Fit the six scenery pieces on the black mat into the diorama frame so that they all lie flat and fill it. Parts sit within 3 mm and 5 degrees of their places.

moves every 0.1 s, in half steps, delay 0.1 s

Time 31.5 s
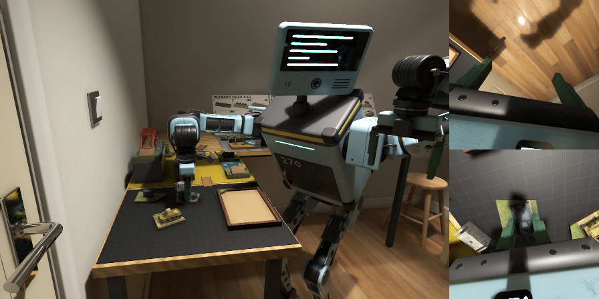C516 R465605465500600500516500401029e459552541 L599556396501600500569500427110e670525412

R555432476500460500500
R578456466500444500500
R593482459500432500500
R598498458500428500500
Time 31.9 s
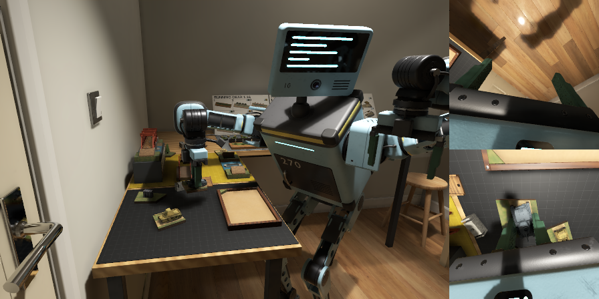C516 R479593459500600500547500412029e463548532 L599556396501600500569500427110e670525412

R600500456500428500500e531498433
R600500456500428500500e537494434
R600500456500428500500e541496433
R600502458500428500500e548502432
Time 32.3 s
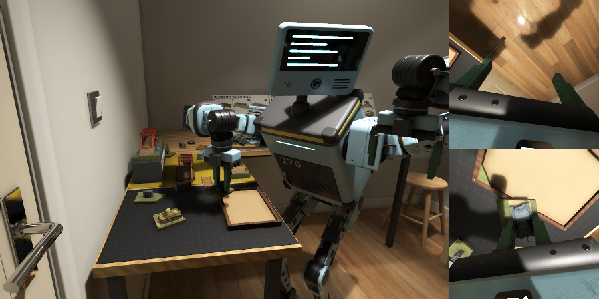C516 R503593448500600500590500455029e471547517 L599556396501600500569500427110e670525412

R598502456500428500500e552502432
R594510457498430500500e553506437
R589522462498436500500
R557532476500458500500
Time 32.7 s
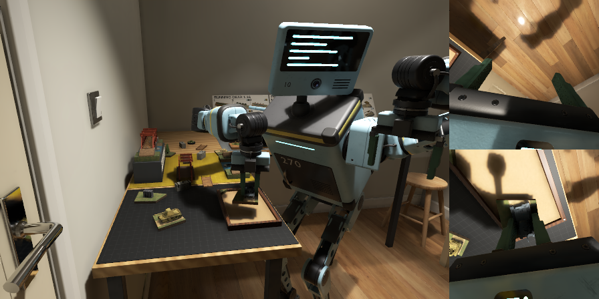C516 R521595440500600500600500501029e482549503 L599556396501600500569500427110e670525412

R527536489500480500500
R507524495
hold
R500500500
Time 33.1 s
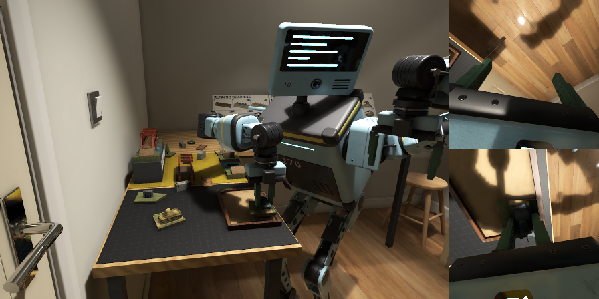C516 R527601437500600500599500515029e484552500 L599556396501600500569500427110e670525412

hold
hold
R502504500
R504508499500498500500
R502510498
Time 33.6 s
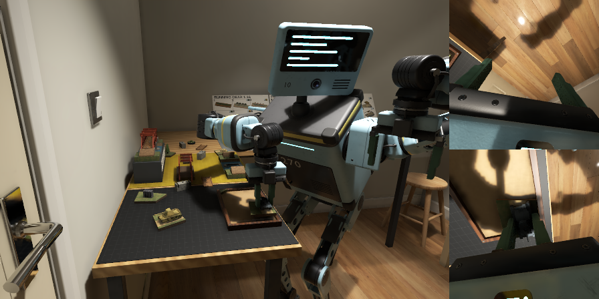C516 R527602437500600500599500516029e484552500 L599556396501600500569500427110e670525412

R500510498
R500512500
R500512500
R502510498
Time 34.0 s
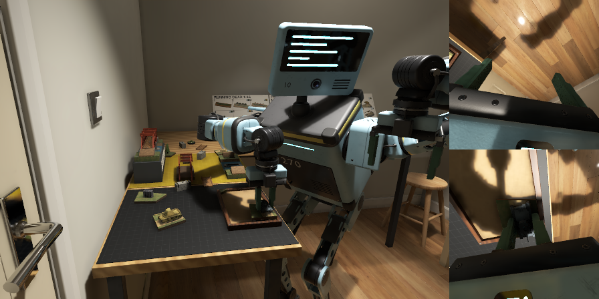C516 R527604437500600500599500516029e484554500 L599556396501600500569500427110e670525412

R502506498
R502506498
R500506500
R500504500
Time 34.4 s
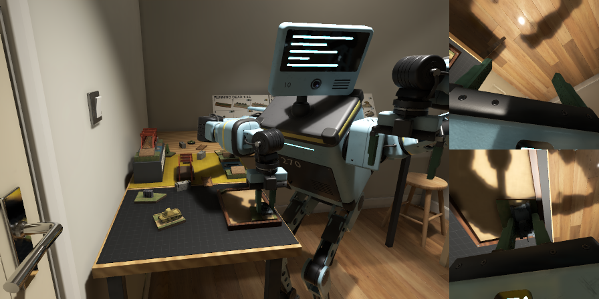C516 R528606436500600500599500516029e484554500 L599556396501600500569500427110e670525412

hold
hold
R500502500500500500514
R500502500500500500512
hold
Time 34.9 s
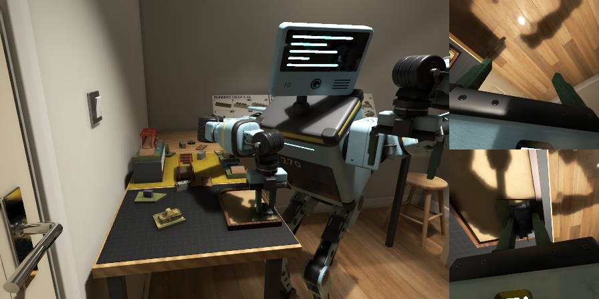C516 R528606436500600501599500516039e484555500 L599556396501600500569500427110e670525412

hold
R500488500
R500466500
R497440507e498462510
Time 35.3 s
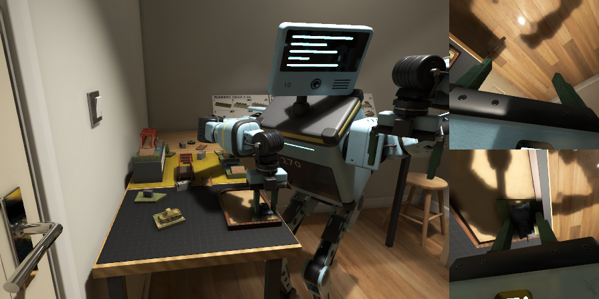C516 R528604436500600500599500516041e484553500 L599556396501600500569500427110e670525412

R490422520
R475428546500502500506
R456458579
R442484601500502500500e426494588
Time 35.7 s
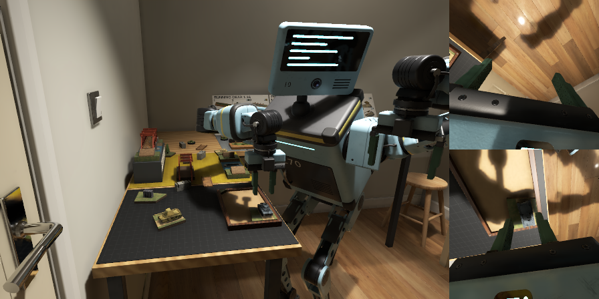C516 R524590444500600500599500515047e478546508 L599556396500600500569500427110e670525412

R438496610500502500500e426500600
R438500612e433506605
R438502612502502500500e440514611
R438502612502504500500e449514617
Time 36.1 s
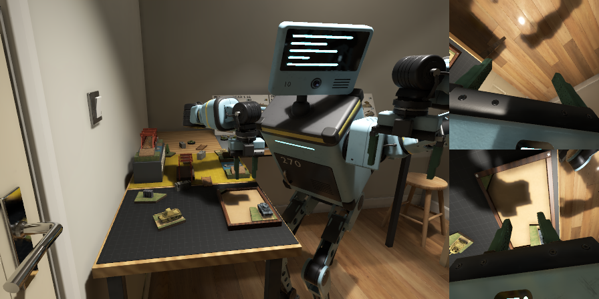C516 R509588470500600499599500514047e463547531 L599556396500600501569500427110e670525412

R438502612e460510623
R438502612502502498500
R438502612502502498500
R438500612502502500500
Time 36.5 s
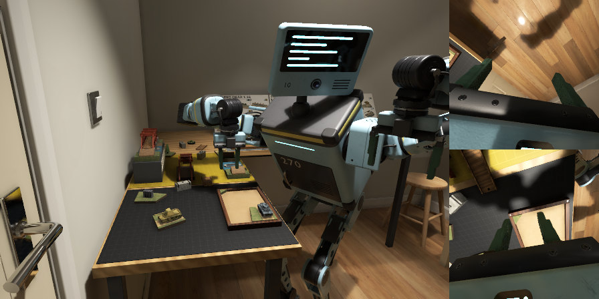C516 R498589492500600499599500512047e457550559 L599556396500600501569500427110e670525412

R438500612502502500500e506518642
R438502612502502500500e520518642
R438502614502504500500e534522643
R438502610e546524635
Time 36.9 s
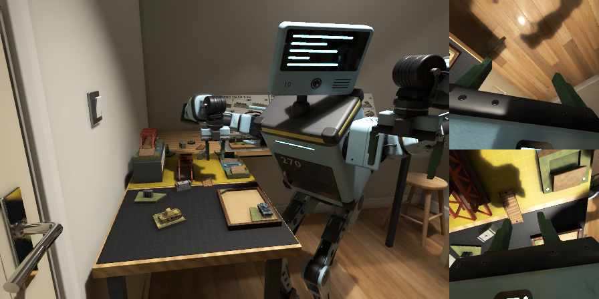C516 R483589519500600500600500510047e461555590 L599556396500600500569500427110e670525412

R438500610500502500500
R438500610
R436500610502502502500
R433500607502504502500
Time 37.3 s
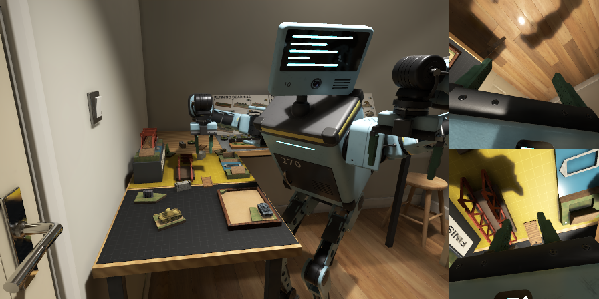C516 R472589540501600499600499509047e475560616 L599556396500600500569500427110e670525412

R431500605
R425500604502502500500
R421500603502502500500e547514542
R418502600e539510530
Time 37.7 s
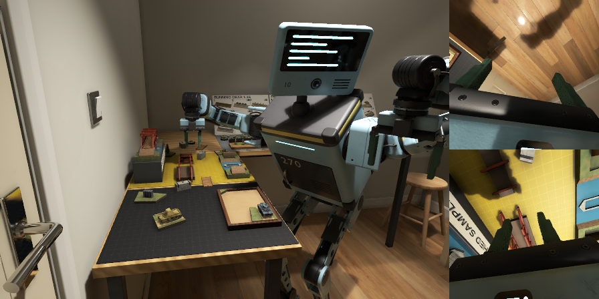C516 R457588563501600500600499507047e489563629 L599556396500600500569500427110e670525412

R413502595500504502500e529494520
R409500591e518478512
R406500588502502502500e502478500
R405504584502502502500
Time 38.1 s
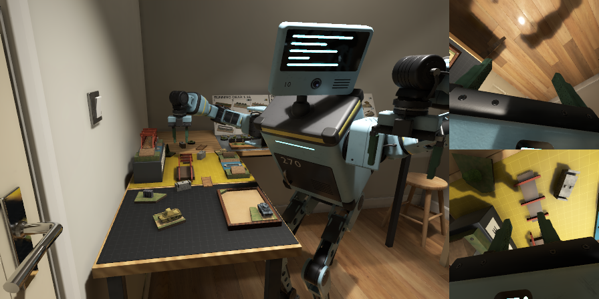C516 R436588587501600499600499505047e493560632 L599556396500600500569500427110e670524412

R406510578
R425520561502502502500
R454534538
R479532516
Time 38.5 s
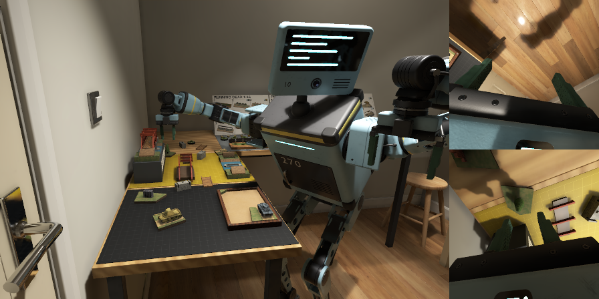C516 R422592599501600499600499503047e489560629 L599556396501600500569500427110e670525412

R491518504
hold
hold
R500500500
